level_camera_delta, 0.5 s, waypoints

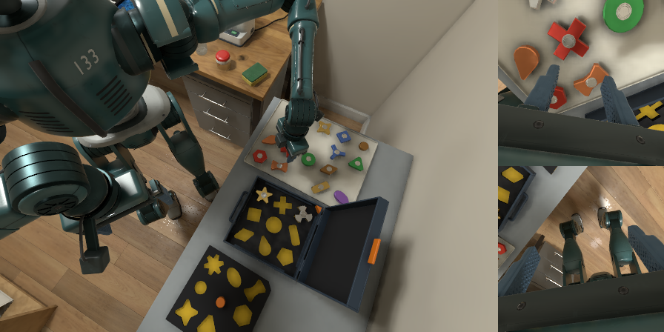R -206 438 77, 0 100 0, -88 0 -47, 110. L 128 664 316, 0 100 0, 35 0 -94, 53. Base. Camera 731, 1 93 37, 100 -1 0

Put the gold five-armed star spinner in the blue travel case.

R500500500 L584514659500506500500 B500500500
